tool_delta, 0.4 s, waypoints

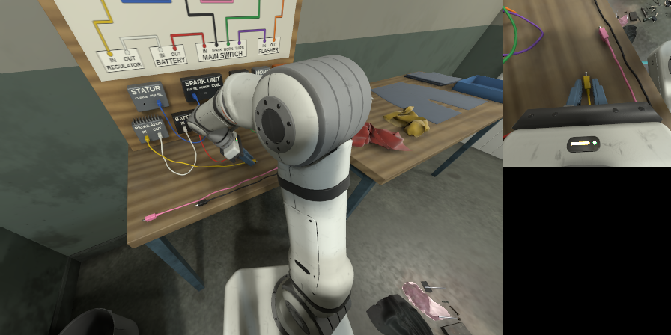R -5 420 467, 61 79 10, 16 0 -99, 20. Base. Camera 1256, 0 70 71, 100 0 0

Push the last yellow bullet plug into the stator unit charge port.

R498500504500500500480 B500500500
